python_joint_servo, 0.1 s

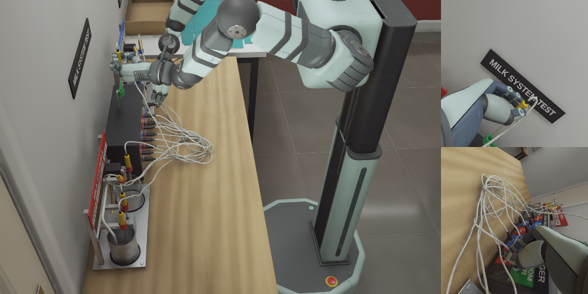R joints 107 1 -9 82 -46 -4 -87, 555 -122 94, 34 -1 -94, 1 100 0, 0, tips 12 33 104, 14 42 105, 6 37 56, -9 34 51. L joints 124 6 20 103 -22 58 53, 635 6 358, 54 -84 -1, -84 -54 8, 7, tips 12 -28 104, 21 -47 106, 6 -48 105, -9 -36 47. Torso joints 835. Base. Camera 437 1113 1039, -6 -73 -68, -100 7 1
right.servo_j([1.868, 0.024, -0.162, 1.435, -0.804, -0.065, -1.518])
right.gripper.move(0.000)
right.move_thumb(0.012, 0.033, 0.104)
right.move_index(0.014, 0.042, 0.105)
right.move_middle(0.006, 0.037, 0.056)
right.move_ring(-0.009, 0.034, 0.051)
left.servo_j([2.158, 0.096, 0.355, 1.801, -0.390, 1.012, 0.931])
left.gripper.move(0.007)
left.move_thumb(0.012, -0.028, 0.104)
left.move_index(0.021, -0.047, 0.106)
left.move_middle(0.006, -0.048, 0.105)
left.move_ring(-0.009, -0.036, 0.047)
torso.move(0.835)
base.move(0.000, 0.000, 0.000)

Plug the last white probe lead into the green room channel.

right.servo_j([1.874, 0.022, -0.162, 1.439, -0.804, -0.063, -1.517])
right.move_thumb(0.013, 0.040, 0.102)
right.move_index(0.015, 0.035, 0.103)
right.move_middle(0.006, 0.037, 0.054)
right.move_ring(-0.009, 0.035, 0.049)
left.servo_j([2.158, 0.096, 0.354, 1.801, -0.391, 1.013, 0.930])
left.gripper.move(0.000)
left.move_thumb(0.014, -0.047, 0.097)
left.move_index(0.018, -0.035, 0.101)
left.move_middle(0.005, -0.038, 0.100)
